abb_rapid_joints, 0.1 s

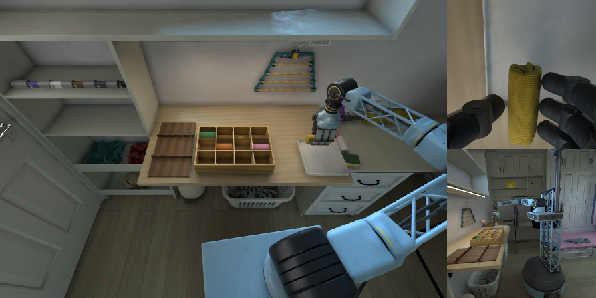R joints 81 83 85 101 96 -84 28, 631 -370 115, 1 0 -100, -99 15 -1, 37, tips 0 -31 174, 30 30 177, 0 30 177, -30 30 177. Torso joints 585. Base. Camera 15 191 880, 62 -9 -78, -14 -99 0
MoveAbsJ [80.9,82.7,85.3,101.0,96.1,-83.5,28.2], vmax, fine, tool0;
g_MoveTo 37.4;
Set_thumb [0.0,-30.6,174.0];
Set_index [30.3,29.8,177.4];
Set_middle [0.0,30.1,177.3];
Set_ring [-30.3,30.4,177.5];
Set_torso [585.2];
Set_base [0.0,0.0,0.0];

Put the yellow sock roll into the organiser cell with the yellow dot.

MoveAbsJ [81.7,80.6,88.7,104.7,95.7,-82.7,31.5], vmax, fine, tool0;
g_MoveTo 18.9;
Set_thumb [0.0,-4.3,164.1];
Set_index [30.3,14.0,172.9];
Set_middle [0.0,14.2,172.9];
Set_ring [-30.3,14.6,173.1];
